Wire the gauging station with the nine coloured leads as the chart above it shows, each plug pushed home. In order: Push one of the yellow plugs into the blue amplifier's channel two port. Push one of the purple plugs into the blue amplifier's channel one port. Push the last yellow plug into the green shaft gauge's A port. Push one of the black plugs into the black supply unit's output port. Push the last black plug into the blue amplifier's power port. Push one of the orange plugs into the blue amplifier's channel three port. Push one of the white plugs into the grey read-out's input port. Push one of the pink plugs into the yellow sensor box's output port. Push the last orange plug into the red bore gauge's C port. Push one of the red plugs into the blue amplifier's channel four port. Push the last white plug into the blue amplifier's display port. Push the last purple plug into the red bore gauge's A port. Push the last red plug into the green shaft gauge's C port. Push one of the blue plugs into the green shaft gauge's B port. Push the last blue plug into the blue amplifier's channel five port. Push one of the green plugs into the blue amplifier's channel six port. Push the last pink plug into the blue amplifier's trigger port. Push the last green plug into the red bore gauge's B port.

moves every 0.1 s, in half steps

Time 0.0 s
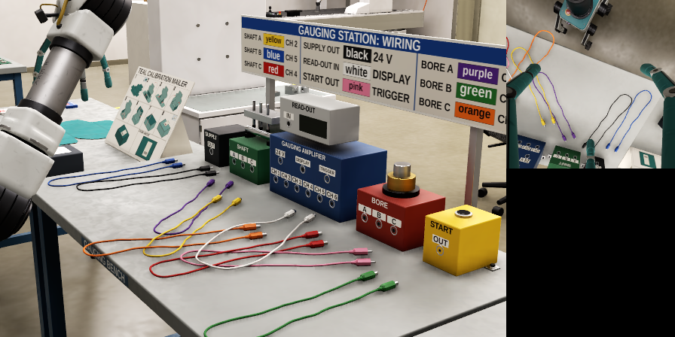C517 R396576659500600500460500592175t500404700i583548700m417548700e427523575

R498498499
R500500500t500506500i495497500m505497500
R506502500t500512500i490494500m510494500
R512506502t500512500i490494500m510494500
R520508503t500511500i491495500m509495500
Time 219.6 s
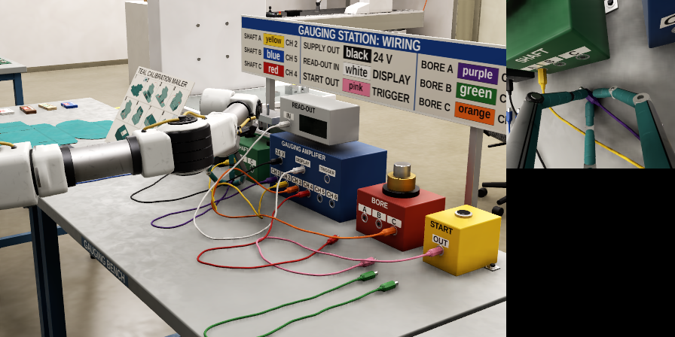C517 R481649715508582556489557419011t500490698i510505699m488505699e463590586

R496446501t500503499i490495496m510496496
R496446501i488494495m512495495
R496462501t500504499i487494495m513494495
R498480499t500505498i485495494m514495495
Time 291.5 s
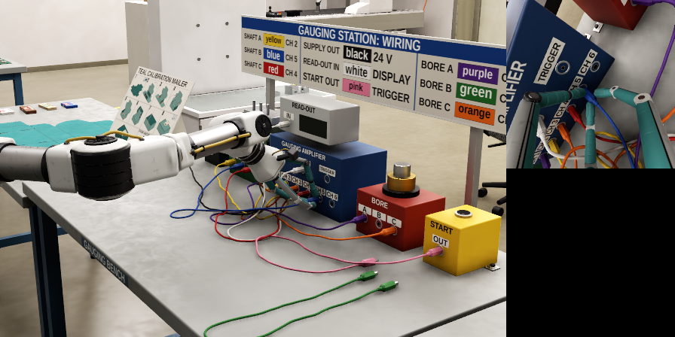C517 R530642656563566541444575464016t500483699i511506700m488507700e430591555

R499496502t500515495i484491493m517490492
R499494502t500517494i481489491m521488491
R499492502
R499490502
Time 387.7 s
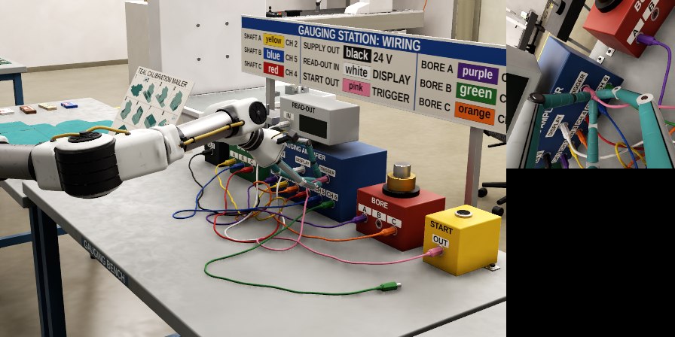C517 R532627649569557544452582470007t500494696i512509699m496507697e426587548

hold
Rm512489496
Ri484489494
hold
Rm513489495
R504498508t500502500i492495498m507494498
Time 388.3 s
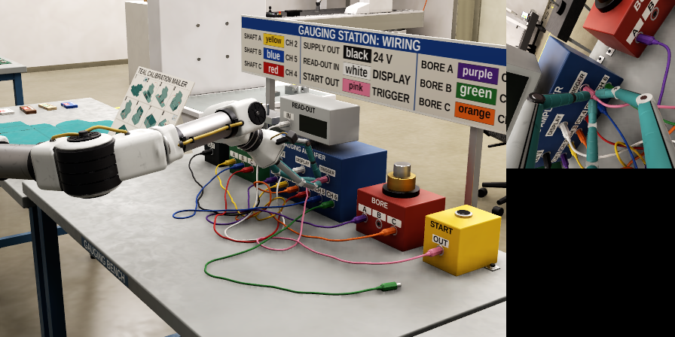C517 R532627649570556545453583470007t500493697i512509699m495507698e426587548

R502498507t500500499i500500501m501500500
R499500504t500499500i501500500m499500500
R496502501501498498500t500498500i501500500m498500500
R491504497t500497501i501500499
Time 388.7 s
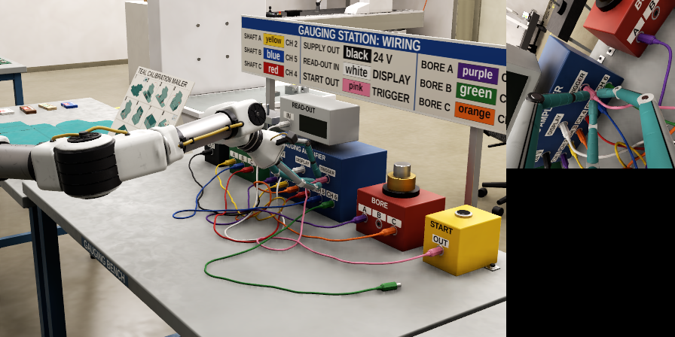C517 R532627650570556545453583470012t500492697i514511699m493509698e426587547

R487504494t500497500i502500499m498500500
R487502494m498501500
Rt500498500i501500500m497501500
Rt500498500i499499500m496501500
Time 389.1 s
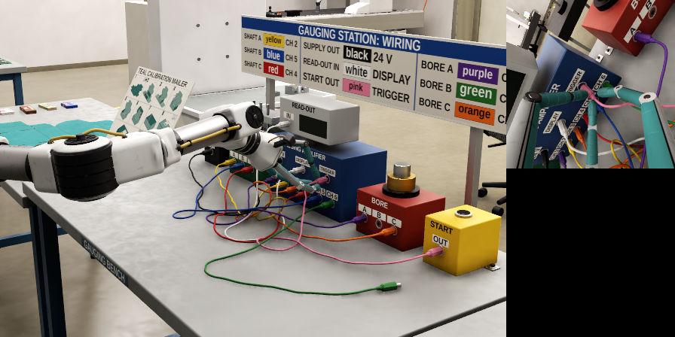C517 R531628649570555546454583470016t500489697i515511699m491509698e425588545

Rt500497501m496501500
Rt500496502i500499501m496500501
Rt500496502i501499501m496500501
Rt500498502i500499501m499498501
R499498504t500503501i496497500m503497500
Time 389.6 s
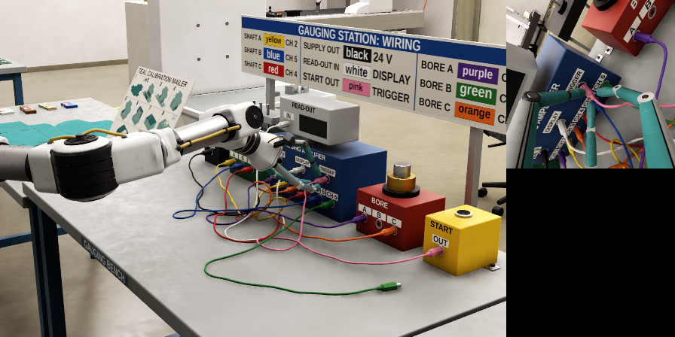C517 R531628649570555546454583470021t500484699i515509699m486509699e425588545

R501498504
Rt500505500i496497500m504498500
R499498504t500505500i496497500m503498500
Rt500499500i496497500m503498500
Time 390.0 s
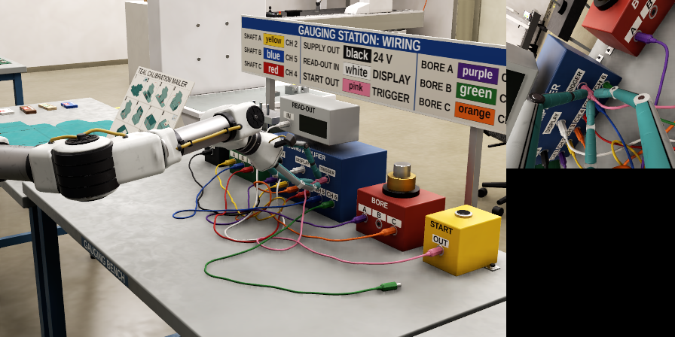C517 R531628649570555546454583470011t500489700i511507700m490506699e425588546

Rt500499500i500500499m504498501
Ri500500499m504498500
R499494504t500504499i495497498m502499499
Rt500508497i489493496m506496496
R503490505t500509497i488493496m507495496
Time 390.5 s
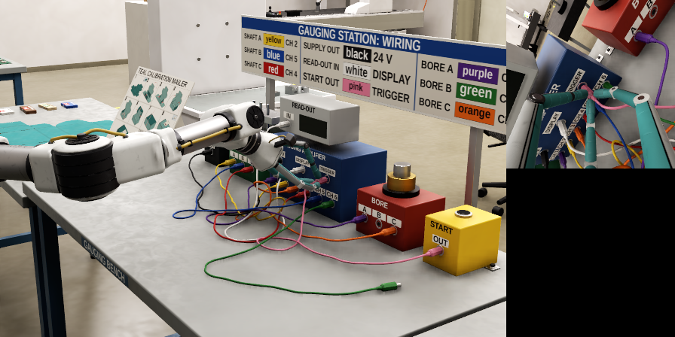C517 R531628649570556546454583470008t500489699i510506699m492505699e425588546

R509490509i488492496m510494496
R518490516t500508497i487491495m511493495
R522490522t500508497i485488494m513491494
R525492525t500508497m514490494
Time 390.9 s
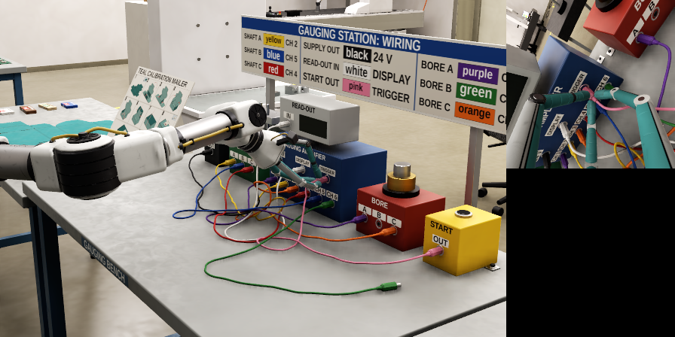C517 R532627649569556545453583470007t500492698i509508699m492506698e426588548

R522490522t500509497i484487493
R519490513
R512494508i484485493
R504498506
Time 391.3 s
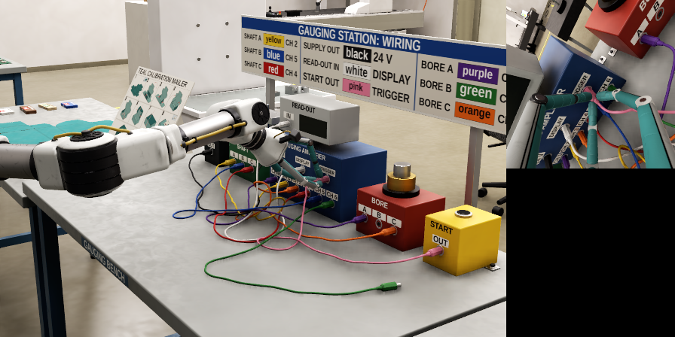C517 R534627651569557545453582469008t500496697i509512699m491509699e427588549

R499500502
R496500501
hold
Ri484487494m514490495
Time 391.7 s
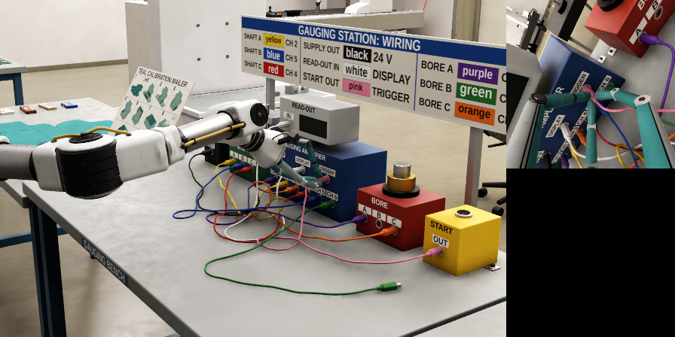C517 R533627650569556545453583469007t500494697i509509699m492506699e426588548

hold
R501496504
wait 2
R497498501500500500500
hold
Rt500509497i485489494m514492495
hold
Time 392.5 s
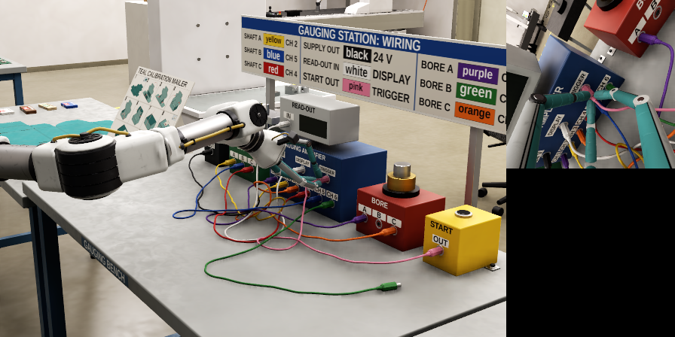C517 R532627650569556545453583470006t500493698i508508699m492505699e426588548

R497498501
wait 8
Rt500506498i491494497m508496497
R501496503t500501500i498499500m501499500
R503496505501500498500t500499500i501500500m499500500
Rt500498500i501500500m499501500
Rt500498500i502500500m499500500
Rt500497500i502500500m498501500
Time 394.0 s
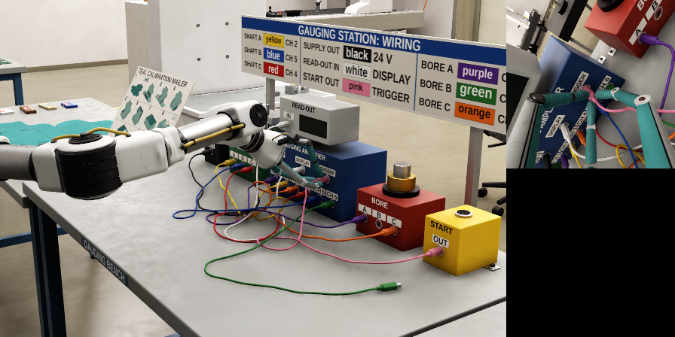C517 R533627650570555545454583470012t500491698i510510700m489507700e426588548

Rt500491500i507502499m493503499
Rt500486501i513505499m487507499
Rt500486501i512505500m487507500
R496496501t500491501i507503500m493504500
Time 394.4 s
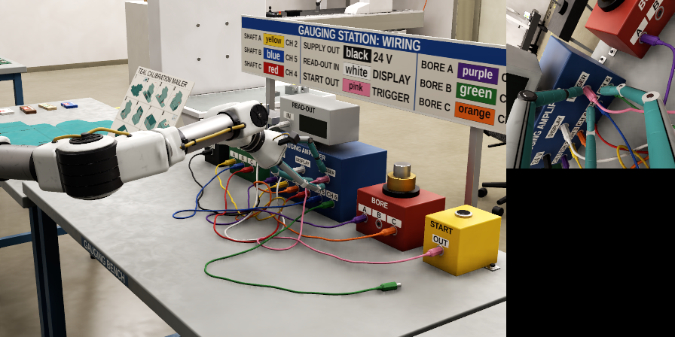C517 R533627650570555546454583470033t500479699i520513699m480512699e426588548

Ri502500500
hold
Rt500499500
R496496501
R492492499
R487482496
